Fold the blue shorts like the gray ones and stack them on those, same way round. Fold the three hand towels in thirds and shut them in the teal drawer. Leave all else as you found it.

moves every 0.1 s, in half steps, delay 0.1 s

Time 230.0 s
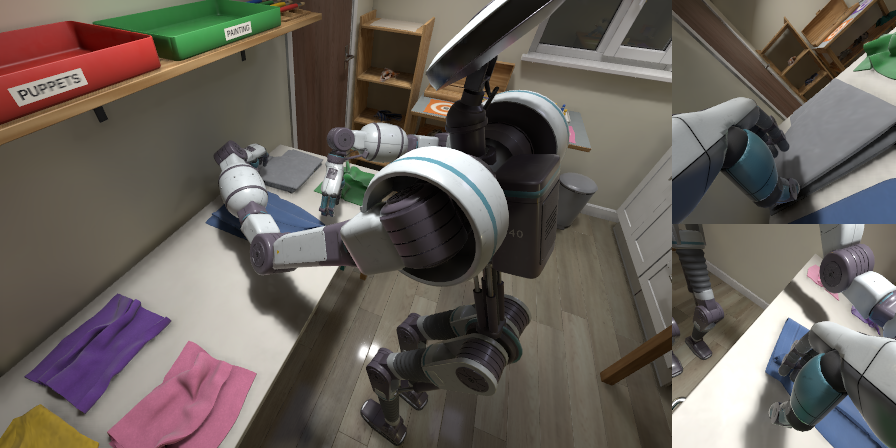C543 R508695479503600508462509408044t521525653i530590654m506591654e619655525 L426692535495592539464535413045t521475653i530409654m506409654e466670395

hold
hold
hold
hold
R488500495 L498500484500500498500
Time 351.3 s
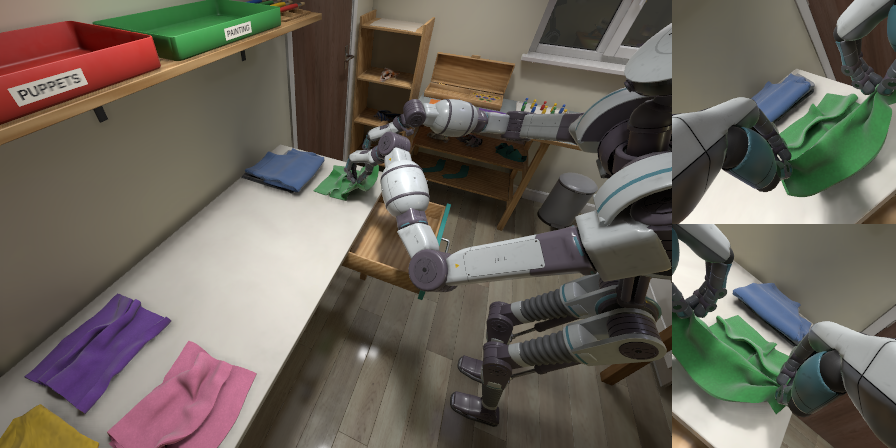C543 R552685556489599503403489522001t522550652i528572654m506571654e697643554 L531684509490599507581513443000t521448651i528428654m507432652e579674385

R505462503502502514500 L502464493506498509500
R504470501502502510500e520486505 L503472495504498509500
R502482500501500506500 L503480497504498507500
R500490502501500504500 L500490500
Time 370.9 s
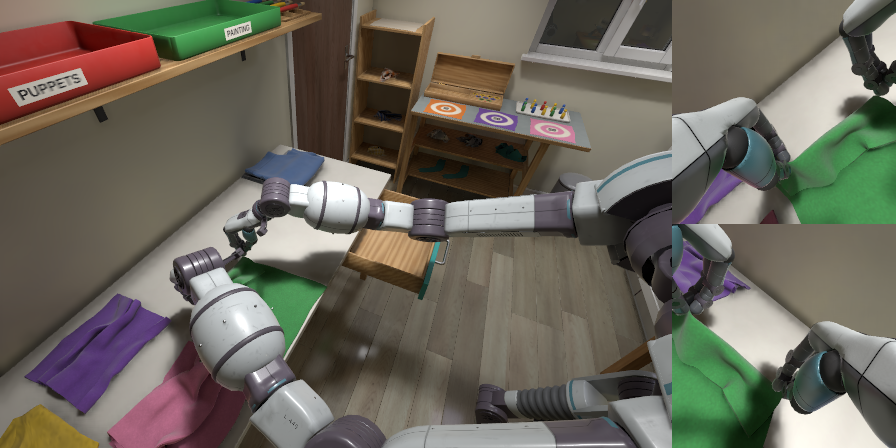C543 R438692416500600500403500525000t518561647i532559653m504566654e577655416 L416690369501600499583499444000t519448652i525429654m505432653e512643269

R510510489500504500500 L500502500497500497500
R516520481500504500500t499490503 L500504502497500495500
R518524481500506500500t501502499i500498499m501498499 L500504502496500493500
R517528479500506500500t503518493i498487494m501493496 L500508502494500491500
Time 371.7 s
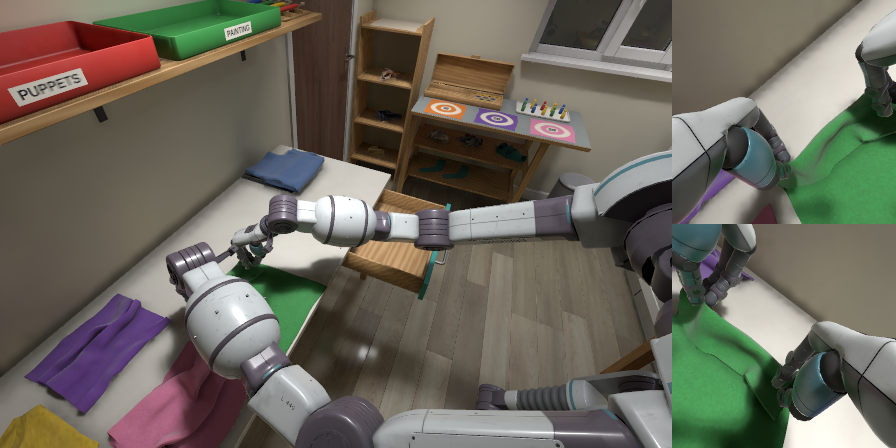C543 R444701410500600500405500531000t519547651i533566656m505566655e581663414 L416693369510599493582487444000t519448652i525429654m505433653e511640275

R504534493t501499501i499499499 L502512500491500490500
R501530496t501501501i499499499 L504510499493500489500
R501522498m501499500 L506510499494500493500
R500512500t501502501i499500500
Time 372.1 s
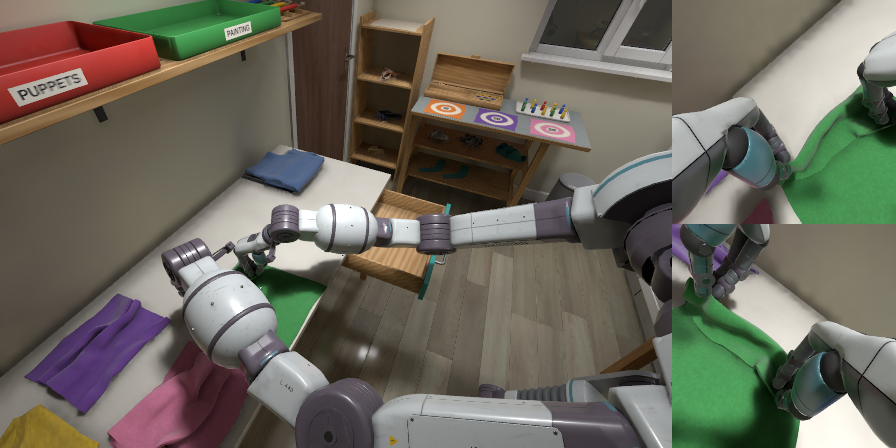C543 R445708408500600500405500531000t520546652i531565655m505566655e583666413 L418696369518598488581478445000t519448652i525429654m505433653e511637282

Rt501503501i499497500m500497500
Rt501504500i499495499m500495499
Rt501505500
Rt501505500
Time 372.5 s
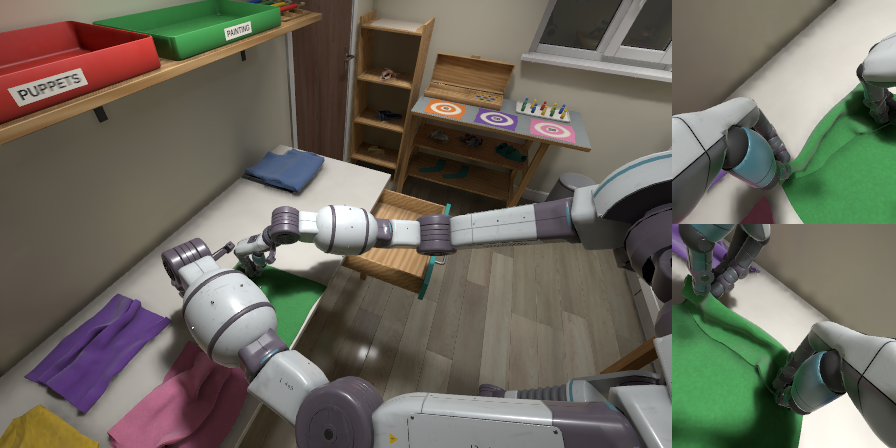C543 R445708408500600500405500531000t520548653i531562655m505561655e583666413 L418696368518598487581478445000t519448652i525429654m505433653e511637282

R504500501t501505500 L502502500500500498500
R508500500t501507500 L504504499
R512500499t502513496i499490497m501496498 L507504496500500498500
R516500496t504527489i498481492m501491496 L509506494
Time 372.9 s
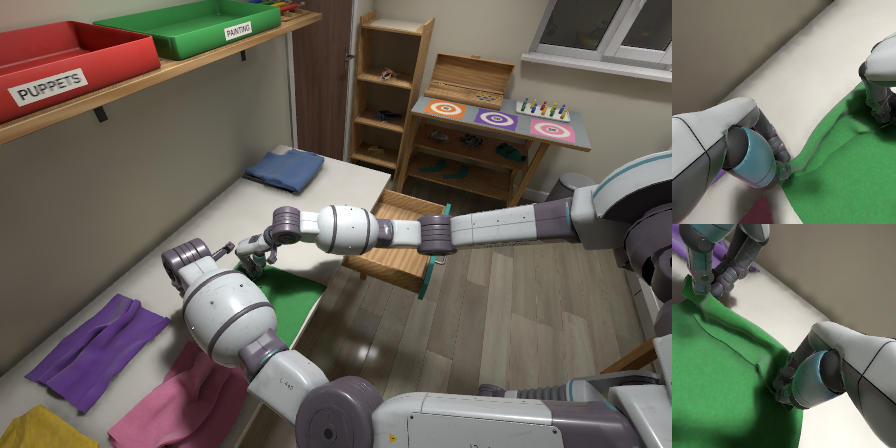C543 R446708408500600500405500531000t520550654i531564655m505561655e584667413 L418696368519597487581477446000t519448652i525429654m505433653e511637282

R517500496t506539480i497472486m501487492 L511508493500500498500
R519502495t506538481m501488493 L511510495
R517500496 L511510495497500497500
R518500497i497475487m496488493 L513510493
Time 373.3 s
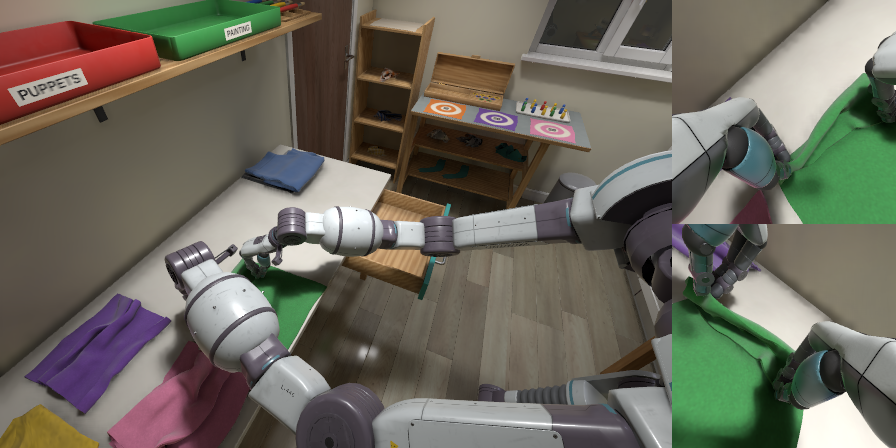C543 R450708407499600500405499531000t521552654i531561655m511560654e588670414 L421698367520597486580475446000t519448652i525429654m505433653e511639280

R514500498 L511506495
R512502499 L507506496500500498500
hold
R502500500 L500500500
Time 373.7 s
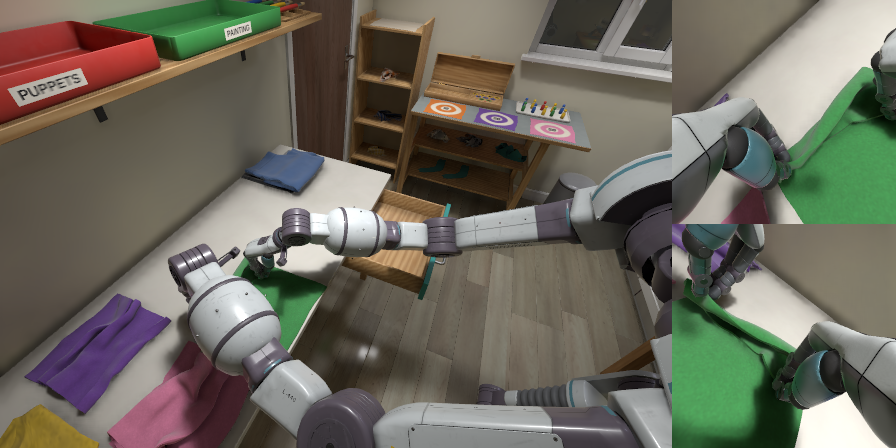C543 R452708407499600500405499531000t520553653i531561655m508560654e590671415 L423699366521597485580474446000t519448652i525429654m505433653e512640279

L500500500
R500500500
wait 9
L491496504503500503500
L481492507504500507500
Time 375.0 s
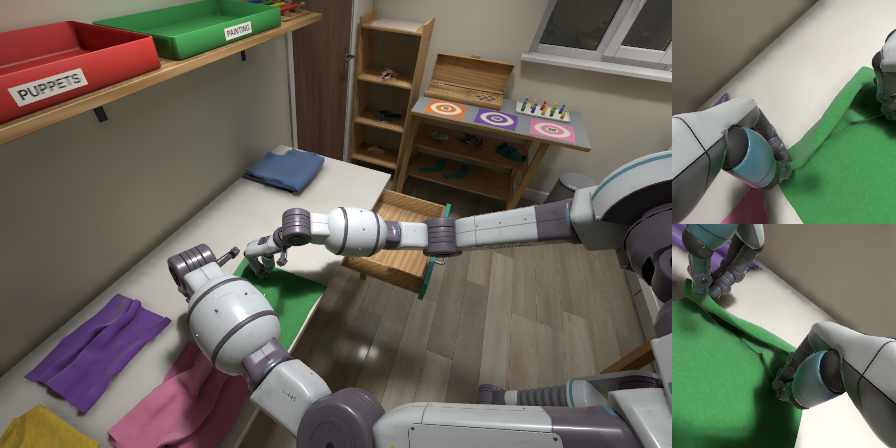C543 R453708407500600500405500531000t520553653i531561655m508560654e590671415 L422699366521597486580475446000t519448652i525429654m505433653e512640279

L474492511507500511500
L472494513510500514500
L472500513510500516500
L475504508510500516500
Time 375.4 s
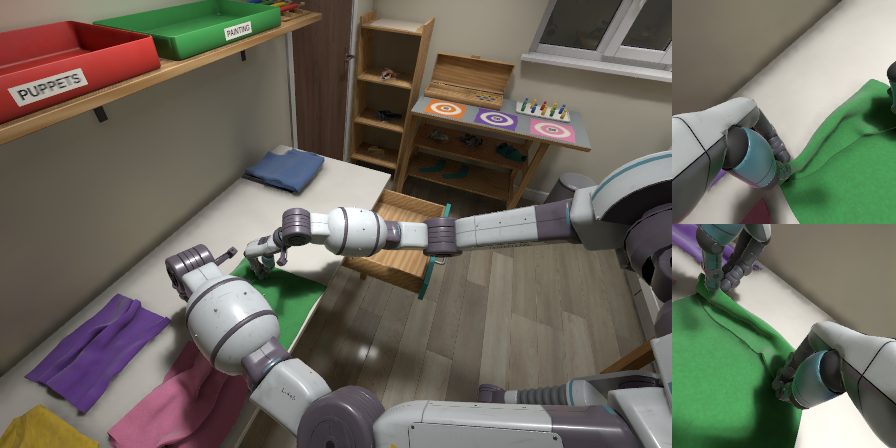C543 R453708407500600500405500531000t520553653i531561655m508560654e590671415 L416698369512599492582485445000t519448652i525429654m505432653e512641279

L479512507510500516500
L483518506510500516500
L489520505509500512500
L492514502506500509500
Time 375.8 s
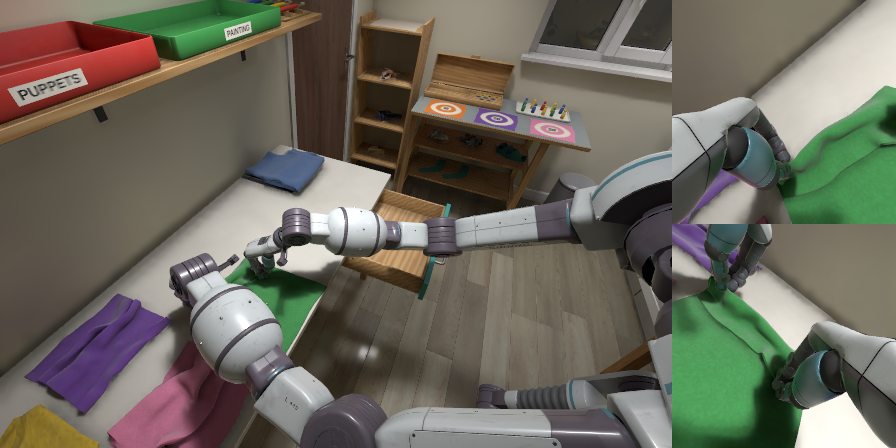C543 R453708407500600500405500531000t520553653i531561655m508560654e590671415 L412701371502600498583497444000t519448652i525429654m505432653e513645277

L496508501
hold
hold
hold
L501498498t507469485i504524490
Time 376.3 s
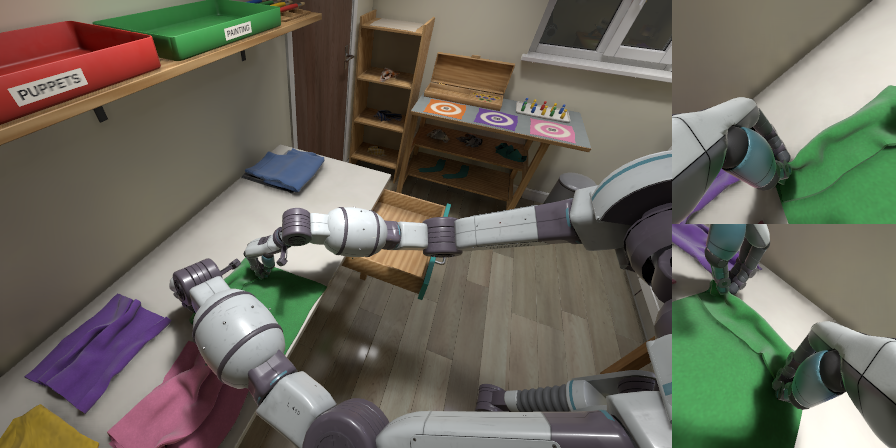C543 R453708407500600500405500531000t520553653i531561655m508560654e590671415 L411702371500600500583500444000t519448652i525429654m505432653e514646276

L503496497t505480492i504518494m501505498
L505492497t502499499i502504499m501497501
L506490499t500506501i498499500e497496486
L506488499t500511501i499495500m500493501e497494486
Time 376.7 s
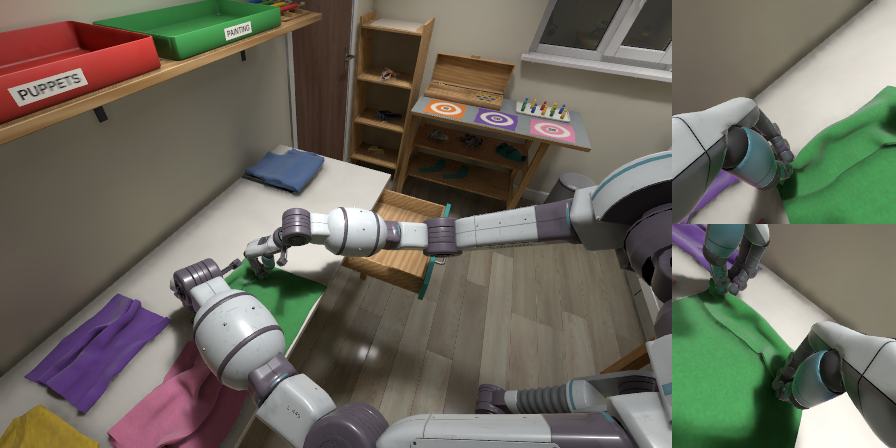C543 R453708407500600500405500531000t520553653i531561655m508560654e590671415 L412700370500600500583500444000t520450652i530430654m506430654e513646274

L506488499t501508501i500497500m500497501
L508490498t501508501i500495500m500496501
L508492498t500502500i500498500
L508490498t500504500i500495500m500495500
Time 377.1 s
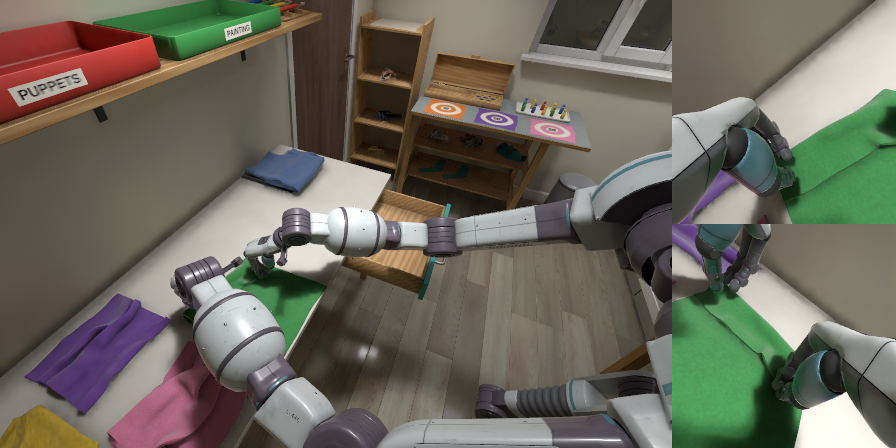C543 R453708407500600500405500531000t520553653i531561655m508560654e590671415 L414698370500600500583500444014t522460653i530425654m506426655e513645272

L506488499t500505500i500494500m500493500
L506492499t500505500
L504494501
L502496500
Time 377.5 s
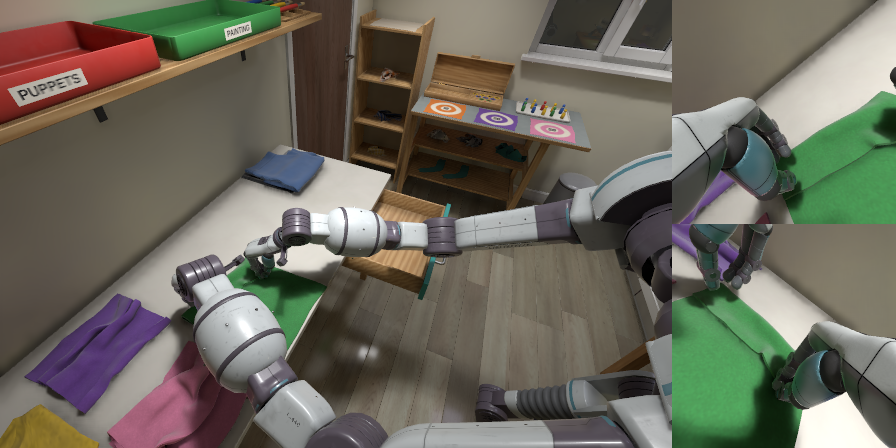C543 R453708407500600500405500531000t520553653i531561655m508560654e590671415 L415696370500600500583500444024t521464653i530420654m506419655e513645271

L500498500
hold
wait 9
L506504507500498500500t500499500m500502499
L512508515500496500500t500496500i500501500
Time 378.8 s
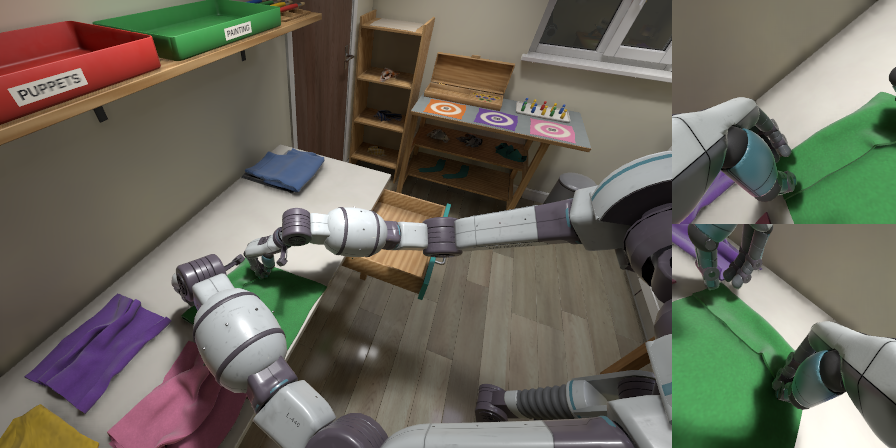C543 R453708407500600500405500531000t520553653i531561655m508560654e590671415 L415696370500600500583500444025t521465653i530420654m506419655e513645271

L518514522500494500500t501485496i500508498m500505498
L520518524500492500500t500498500i500502500m500502500
L520524520500492500500t500498501i500503501m500503501
L517526516500494500500i500501501m500503501
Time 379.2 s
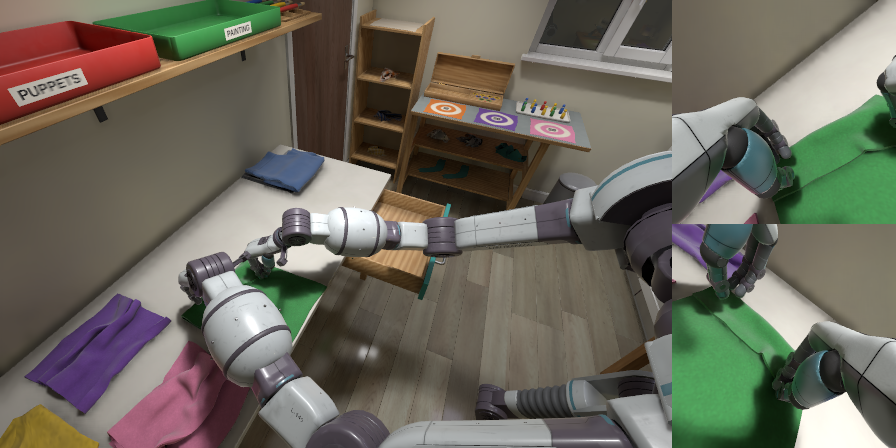C543 R453708407500600500405500531000t520553653i531561655m508560654e590671415 L419699374500600500586500448013t522457652i530424654m506422654e515648273

L513530511t500499501i500504501m500504501
L510532508t500497500i500505500m500505500
L505530505t501490497i500507498m500503499
L503520503t500499500i500502500m500502500
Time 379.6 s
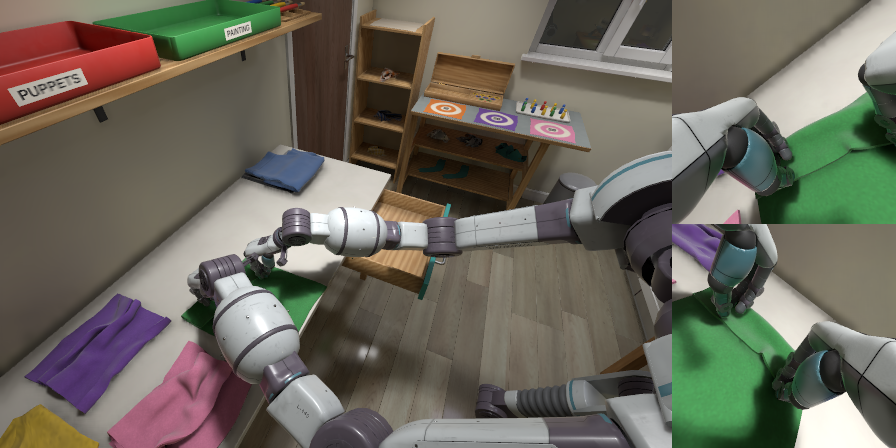C543 R453708407500600500405500531000t520553653i531561655m508560654e590671415 L421706376500600500586500450009t522457653i530428655m506427655e516651275

L500510500t500494498i500505498m500502499
Lt501489496i500509497m500505498
Lt501485495i500511496m500506498
Lt501490497i500506498m500504499
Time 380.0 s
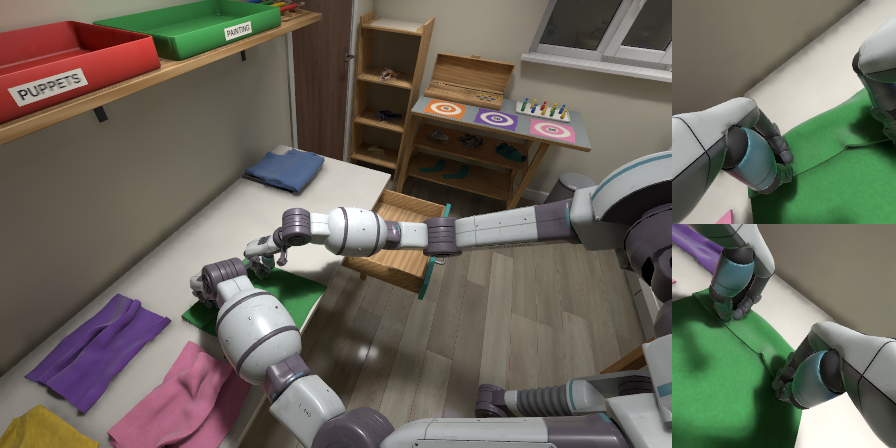C543 R453708407500600500405500531000t520553653i531561655m508560654e590671415 L421707377500600500586500450000t522450651i530433653m506430654e517652275

Lt501494498m500501500
L504500499t501497499i499504499
L509500496t501499500i499502500m500499501
L515502492t501501501i500501500m500498501
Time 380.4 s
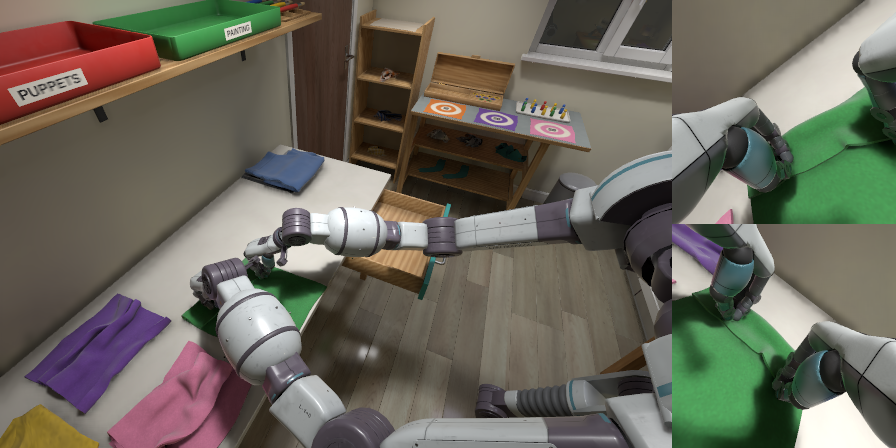C543 R453708407500600500405500531000t520553653i531561655m508560654e590671415 L422707377500600500586500450000t521448651i530433653m506433653e517652274

L518502491t501502501i500501500
L522500490t500502501
L522500490t500503501i500500501e503506472
L522502488e503504472
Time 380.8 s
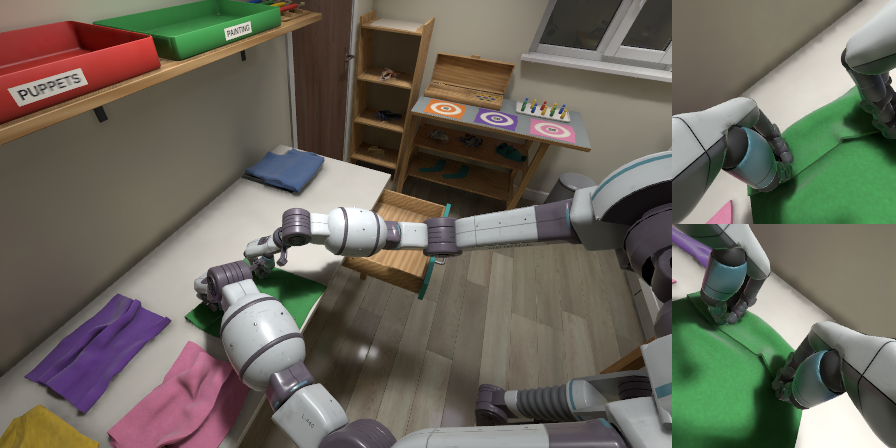C543 R453708407500600500405500531000t520553653i531561655m508560654e590671415 L426707375500600500586500450000t521450652i530433654m506431654e518654269

L522502488
L524502490m500500501
L524500488
L518500491
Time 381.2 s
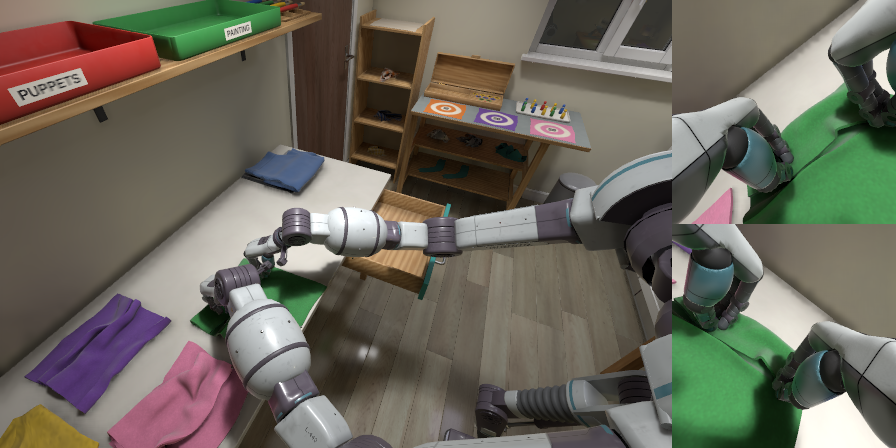C543 R453708407500600500405500531000t520553653i531561655m508560654e590671415 L430708372500600500586500450000t521451652i530433655m506431654e519656264

L513502493
L507502496
hold
hold
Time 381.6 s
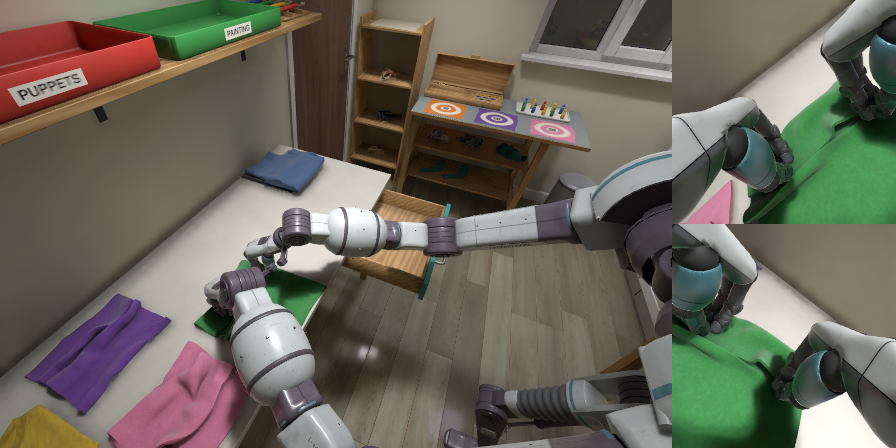C543 R453708407500600500405500531000t520553653i531561655m508560654e590671415 L433708371500600500586500450000t521451652i530433655m506431654e519657262

hold
hold
Lt500501501
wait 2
Lm500501500
hold
Li500501500
hold
Lt500499500
L497502503
L491502504
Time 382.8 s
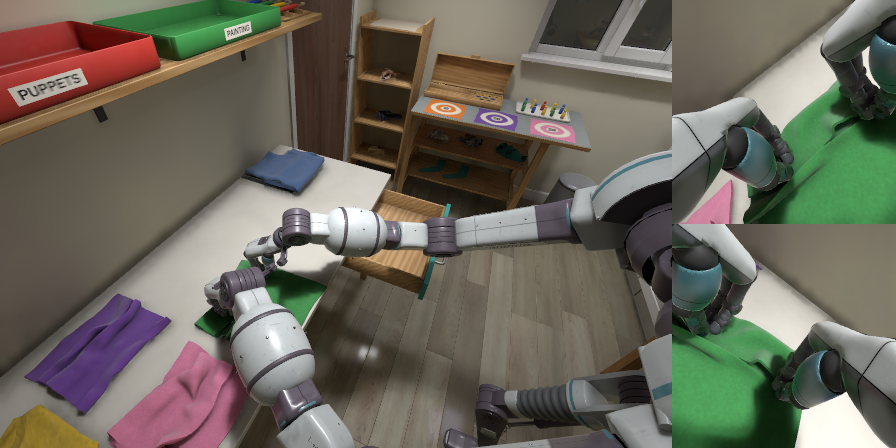C543 R453708407500600500405500531000t520553653i531561655m508560654e590671415 L433708371500600500586500450000t521451653i530434655m506432654e519656262

L484500508m500501500
L478500510
L476502512i500501500
L476502512
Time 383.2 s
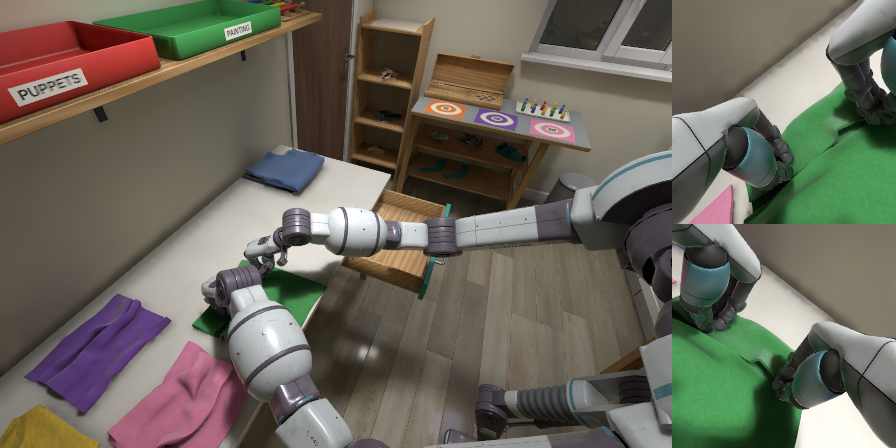C543 R453708407500600500405500531000t520553653i531561655m508560654e590671415 L429708373500600500586500450000t521451653i530434655m506434654e518655267

L476500512
L476500512
L476502512
L476500510
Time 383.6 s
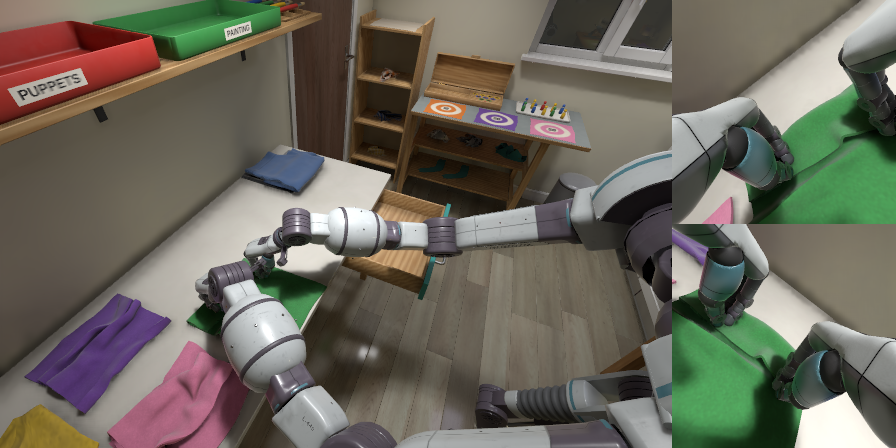C543 R453708407500600500405500531000t520553653i531561655m508560654e590671415 L424708375501600500586499450000t521452653i530435655m506434654e517653272

L480500509
L485502508
Rt501498500i499500500m498503500
Rt500498500i499504501m498505501
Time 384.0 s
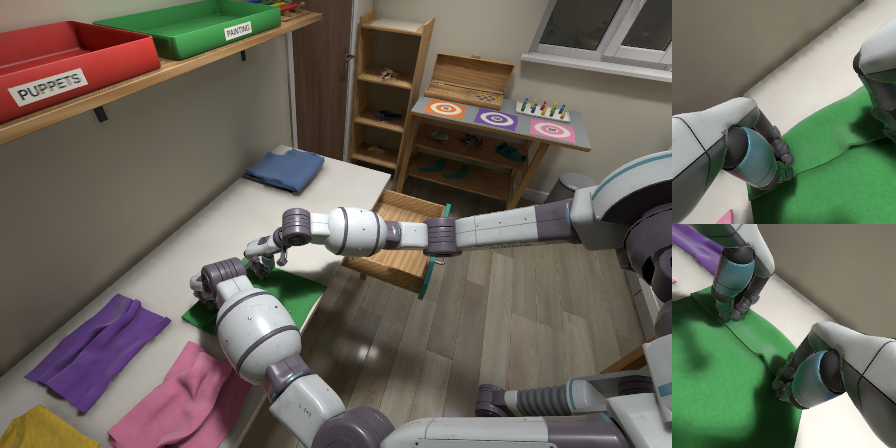C543 R453708407500600500405500531000t520553653i531562655m507560654e590671415 L421708377500600500586499450000t521452653i530435655m506434654e517651276

Rt500498500m498505501
Rt503525489i499482492m500491496
Rt506538482i498472487m501485493
hold
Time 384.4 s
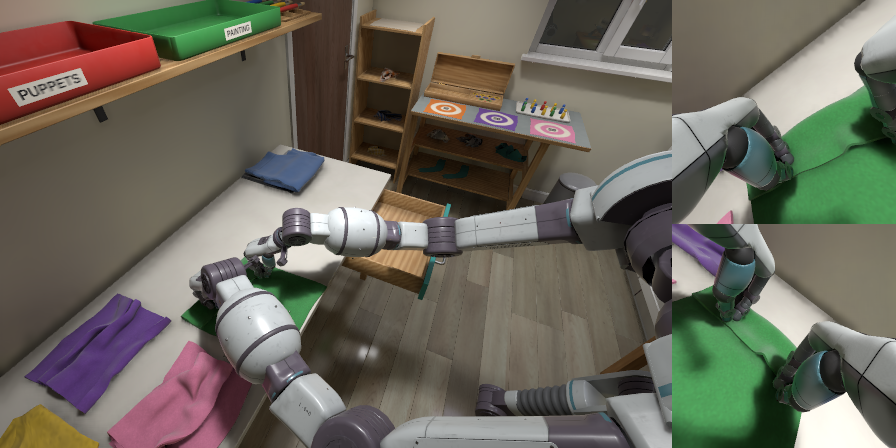C543 R453708407500600500405500531000t520556651i536559654m505562654e590671415 L421708377500600500586500450000t521452653i530435655m506434654e517651276

Rt506528486i494484492
Ri497480490 L500500498
Ri498478489m504487494 L498498499
Rm504487493 L498498499
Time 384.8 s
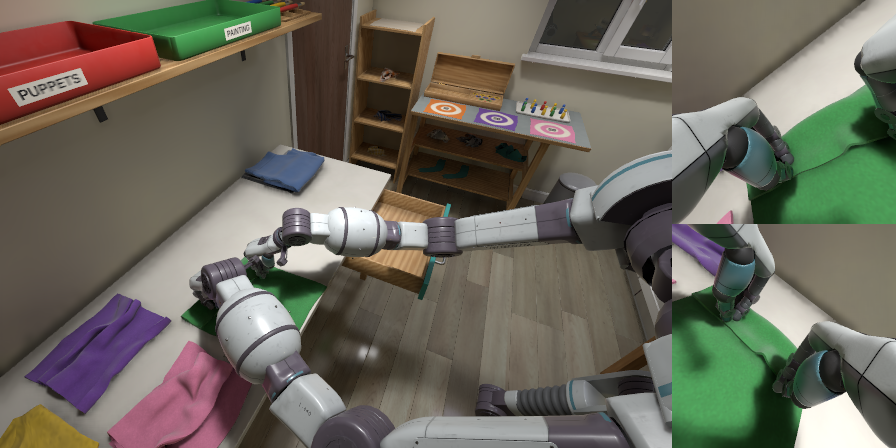C543 R453708407500600500405500531000t517562649i530559654m503562654e590671415 L421707377500600500586500450000t521452653i530435655m506434654e517651276

L498498499
hold
Rm504487493
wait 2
L505500497
L511500493
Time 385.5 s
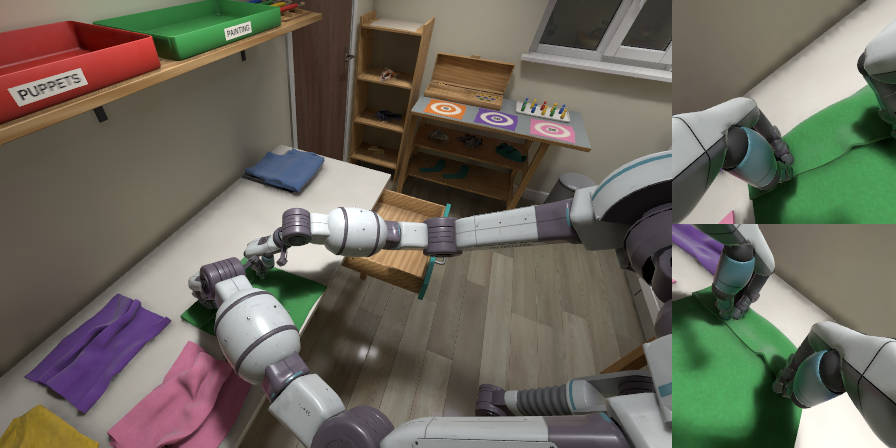C543 R453708407500600500405500531000t517562650i530558653m503561655e590671415 L420707376500600500586500450000t521452653i530435655m506434654e517651275

L516500490
L518500489e501506473
L520500489e501506473
L520500489e502506475
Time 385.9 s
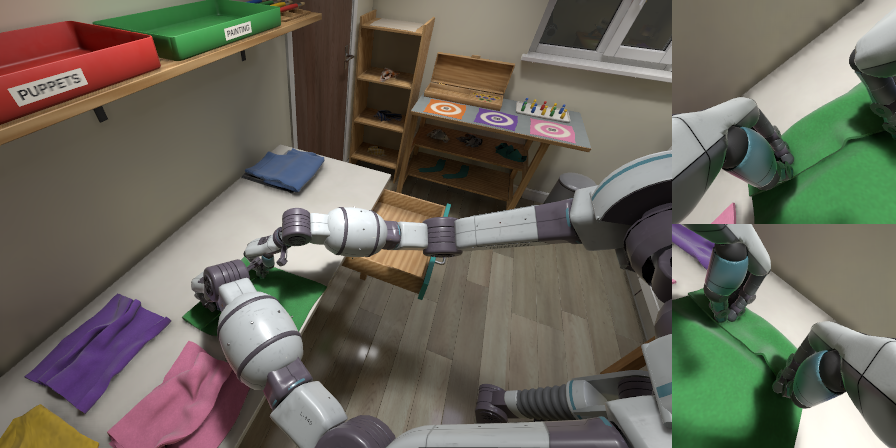C543 R453708407500600500405500531000t517562650i530558653m503561655e590671415 L424707374500600500586500450000t521451653i530435655m506434654e517653270

L516500492
L513502495
hold
hold
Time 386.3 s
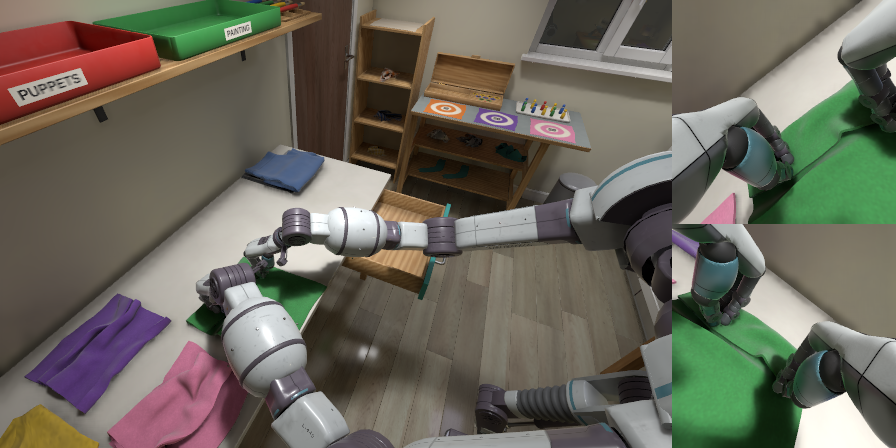C543 R453708407500600500405500531000t517562650i530558653m503561655e590671415 L427707373500600500586500450000t521451653i530435655m506434654e517654267

hold
Ri498479489
Ri498478488
Ri498478489
Ri498479489
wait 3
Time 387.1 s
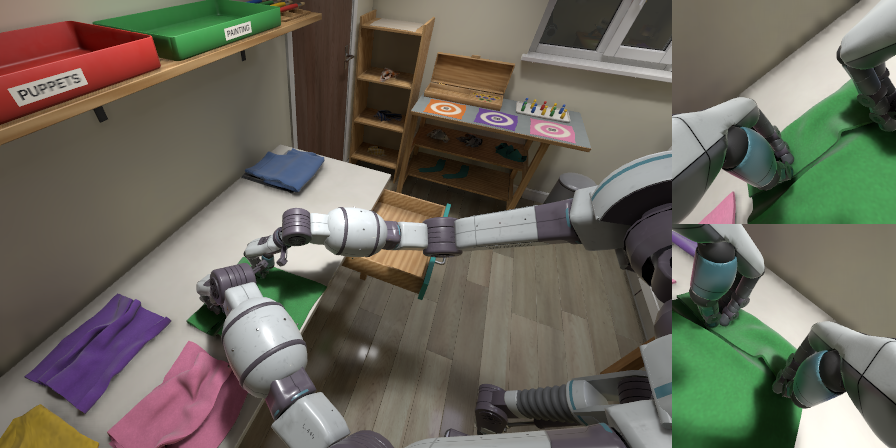C543 R453708407500600500405500531000t517562649i530558653m503561655e590671415 L427707373500600500586500450000t521451653i530435655m506434654e517654267

hold
R500498500 L500498498
R500486500t508522489i498482491m504489494 L500486498m500499500
R502472501t506509496i499492496m503494496e497488511 L501472496i500499500
R503458503t504492503i500507501m502502499 L502460493t500504500i500495500m500495500
R507454502t503490504i501506502m500502500 L505456488t500501500i500497500m500499500
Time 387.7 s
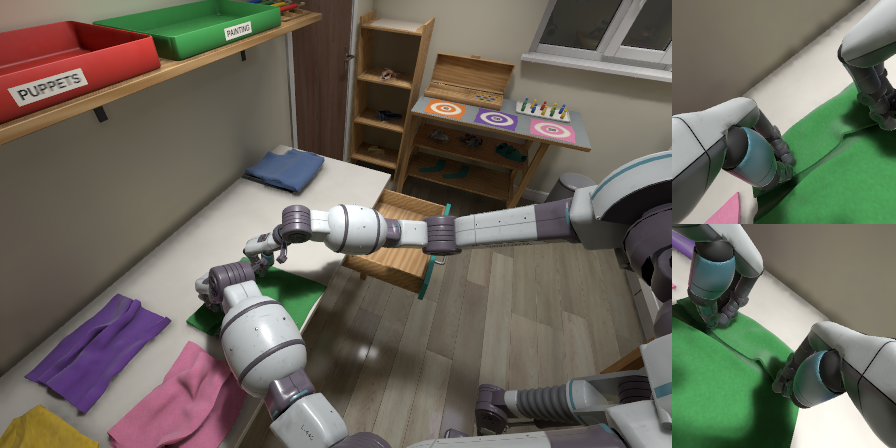C543 R453705407499600500405499531000t518562649i531558653m504563655e590670416 L427703372500600500586500450000t521451653i530434655m506433654e517653266

R510458499499500502500t502486503i501509502m500505500 L511460487503498503500t500504500i500495500m500496500
R516464500500500508500t502487503i501506502m500503501 L516466483508498506500t500501500i500498500m500499500
R524468498501502510500t501483503i501511502m499506501 L527472477508498506500t500505500i500495500m500495500
R532470494499502511500t501485504i502509503m499504502 L534474473508498506500t500501500i500499500m500499500
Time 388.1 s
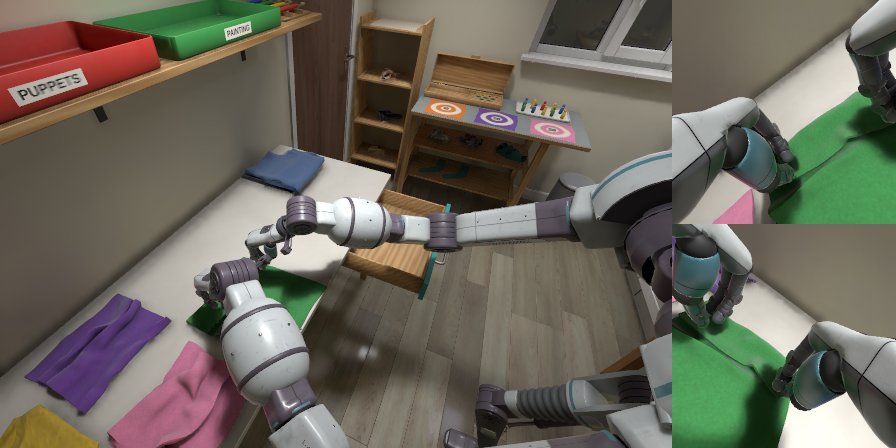C543 R455696408496600501405496531000t518562648i531560653m504565654e591669419 L430695369497600503587504451005t521455653i530429655m506429654e517653260

R538472488499502513500t500481503i503513503m499508502 L542474469508500508500t500504500i500496500m500496500
R545478489501502512500t500483504i503511504m499506502 L547480465510500508500t500501500i500499500m500499500e519516429
R547482484501502510500t500489501i501507501m501506500 L553482464510498508500t500505500i500496500m500496500e521514429
R548484486499502511500t501497501i498503500m501502500 L553486464508498506500t500501500i500499500m500499500
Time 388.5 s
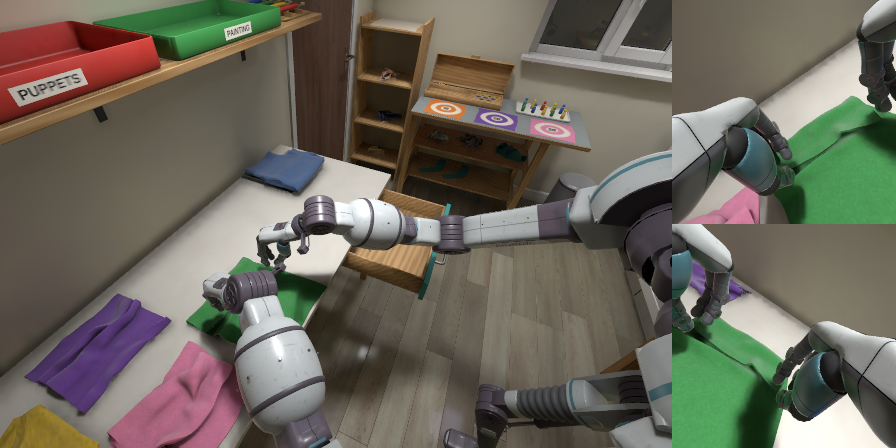C543 R464690405486599501407486533007t518544651i534572657m503572656e602676423 L440690362489599510587514453012t521458653i530426655m506426654e522657243

R547490484499500511500t502495501i498505499m501505499 L553492466508500506500t500504500i500496500m500496500
R548496486501500510500t502498501i498502499m501501499e551524512 L552494468510500506500t500501500i500499500m500499500
R546498484501502512500t501496500i499504499m501504499e550524510 L550498469510498508500t500504500i500496500m500496500
R543500483502502514500t501498501i499502500m501502500 L548500471509498510500t501501500i500499500m500499500
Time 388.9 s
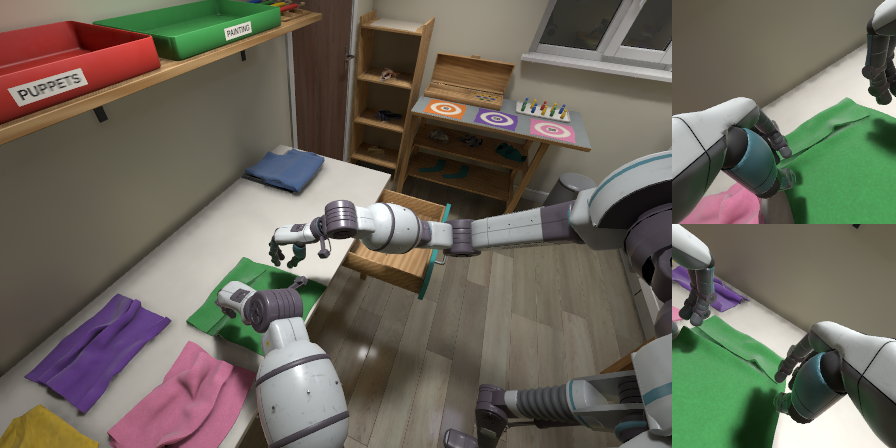C543 R474688401477597501408478533015t520540652i532576655m505576655e613681425 L450688355484597517586522454018t521461653i530423655m506423654e528661230

R544504485502502514500t501496500i499505500m501505500 L549504473509498510500t501504500i500496500m500496500
R546502484502502514500t501498501i499502500m500502500 L547504474509498510500t500501500i500499500m500499500
R547504482502502514500t501496500i499504499m500504499 L549506473509498510500t500504500i500496500m500496500e537516451
R547506482502502514500t501499501i499501500m500501500 L548506471509498510500t500501500i500499500m500499500e539514451
